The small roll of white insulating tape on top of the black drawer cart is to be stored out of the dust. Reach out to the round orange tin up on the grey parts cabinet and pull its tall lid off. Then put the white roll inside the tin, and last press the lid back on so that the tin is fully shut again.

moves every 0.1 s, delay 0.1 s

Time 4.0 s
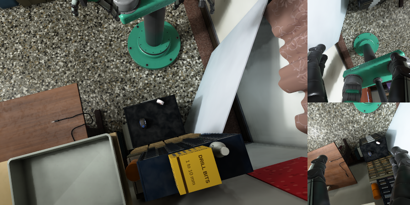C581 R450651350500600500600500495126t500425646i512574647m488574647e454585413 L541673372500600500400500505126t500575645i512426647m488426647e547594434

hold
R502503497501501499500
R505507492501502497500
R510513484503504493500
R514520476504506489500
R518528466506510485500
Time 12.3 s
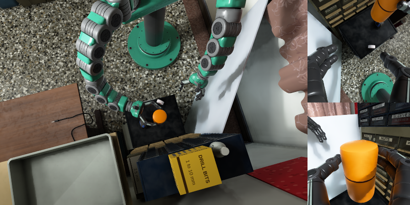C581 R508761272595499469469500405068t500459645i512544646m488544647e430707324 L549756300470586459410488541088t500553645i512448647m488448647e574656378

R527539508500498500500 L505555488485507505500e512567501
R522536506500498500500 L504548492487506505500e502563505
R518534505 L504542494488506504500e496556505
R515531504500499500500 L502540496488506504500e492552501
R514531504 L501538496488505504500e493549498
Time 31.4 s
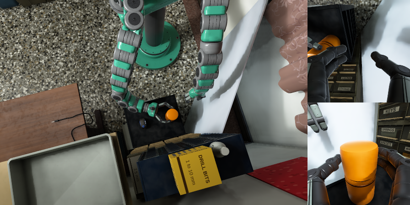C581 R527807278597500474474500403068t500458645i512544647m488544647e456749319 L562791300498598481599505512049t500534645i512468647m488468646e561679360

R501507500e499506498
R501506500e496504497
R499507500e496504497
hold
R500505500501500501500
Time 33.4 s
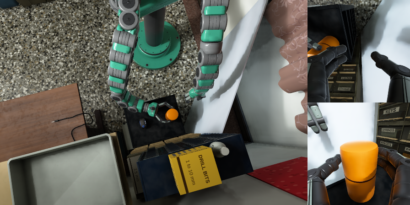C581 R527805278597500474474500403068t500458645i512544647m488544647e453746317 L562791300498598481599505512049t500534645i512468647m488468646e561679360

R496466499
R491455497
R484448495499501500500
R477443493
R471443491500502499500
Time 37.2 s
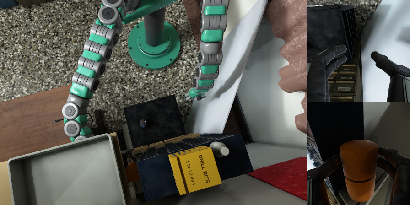C581 R477715208587500451451500413072t500456645i512546647m488545647e424706305 L562791300498598481599505512049t500534645i512468647m488467646e561679360

Rt500498500i500502500m500502500
Rt500493500i500506500m500506500
Rt500492500i500505500m500505500
Rt500495500i500503500m500503500
Ri500499500m500499500
R499500501
R496499502
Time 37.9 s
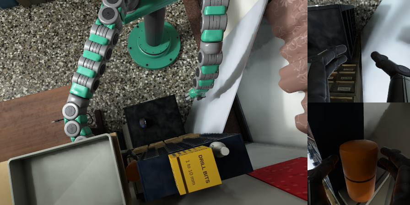C581 R477715208587500451451500413085t500449645i512551647m488551647e425706304 L562791300498598481599505512049t500534645i512468647m488467646e561679360

R492499505
R485501509
R478501514
R470500519
R467500524t500496500i500504500m500504500
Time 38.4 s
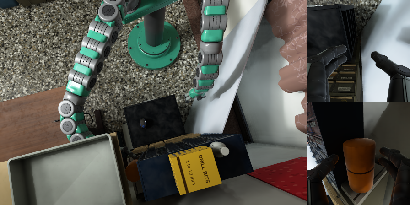C581 R471715212587499450450500413083t500449645i512550647m488550647e421702307 L562791300498598481599505512049t500534645i512468647m488467646e561679360

R465498526t500491500i500510500m500510500
R467501526t500490500i500511500m500511500
R472500522
R479499517i500503500
R486500512
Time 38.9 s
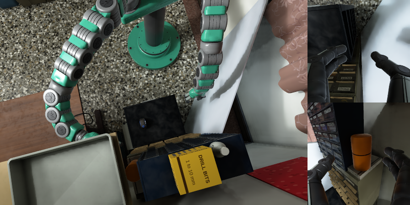C581 R454715224586499450450500414103t500440645i512560647m488560647e410693316 L562791300498598481599505512049t500534645i512468647m488467646e561679360

R491501507
hold
hold
hold
hold
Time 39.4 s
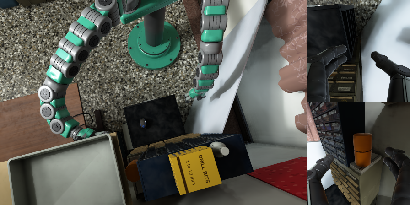C581 R450715227587500451451500413105t500439645i512560647m488561647e406693318 L562791300498598481599505512049t500534645i512468647m488467646e561679360

hold
hold
hold
hold
hold
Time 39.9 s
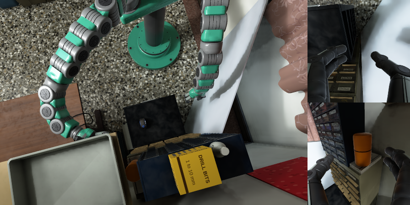C581 R450715227587500451451500413105t500439645i512560647m488561647e406693318 L562791300498598481599505512049t500534645i512468647m488467646e561679360

hold
hold
hold
hold
hold
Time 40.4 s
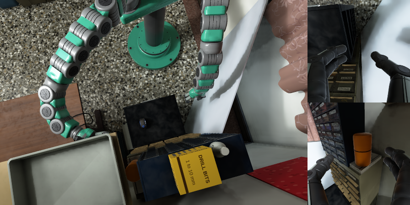C581 R450715227587500451451500413105t500439645i512560647m488561647e406693318 L562791300498598481599505512049t500534645i512468647m488467646e561679360

done
